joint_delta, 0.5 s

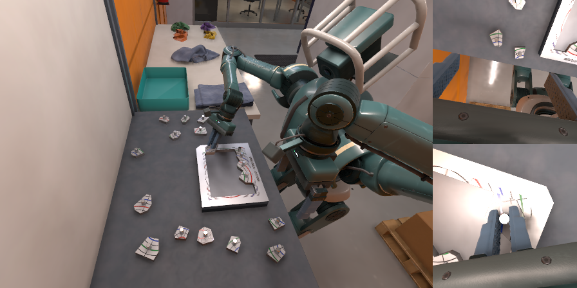R joints 99 45 -101 131 -110 68 -121, 399 -92 93, 36 24 -90, 53 -85 -1, 13. L joints 6 124 28 118 -43 99 -141, 285 303 325, 0 0 -100, 0 -100 0, 110. Torso joints 373. Base. Camera 502 551 693, -14 -72 -68, -99 13 6

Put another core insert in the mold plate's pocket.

R480497488499470491509487 L501500500501500500500500
